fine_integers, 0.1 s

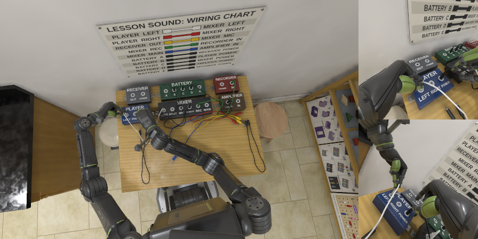R 567 125 961, 45 16 -88, 84 26 48, 5, tips 15 32 124, 16 61 125, 7 44 74, -10 40 66, -22 39 60. L 622 224 924, -20 -58 -79, -95 31 1, 0, tips 16 -39 126, 19 -52 126, 6 -45 64, -10 -43 57, -22 -42 52. Base. Camera 283 -8 1965, 21 -5 -98, -26 -96 0
56725,12547,96059,16617,22566,5917,523,1496,3228,12405,1573,6126,12546,651,4377,7414,-975,3982,6606,-2157,3891,5971,62200,22438,92418,15051,-20681,4997,0,1614,-3928,12610,1934,-5218,12595,640,-4476,6390,-1011,-4286,5671,-2198,-4166,5172,0,0,0

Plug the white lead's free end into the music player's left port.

56717,12547,96066,16618,22566,5918,565,1560,3165,12444,1560,6156,12551,649,4373,7419,-975,3981,6613,-2139,3893,5981,62172,22351,91667,15056,-20673,4983,0,1577,-5730,12057,1880,-3621,12041,639,-4475,6318,-1017,-4304,5592,-2155,-4157,5187,2,-5,-5
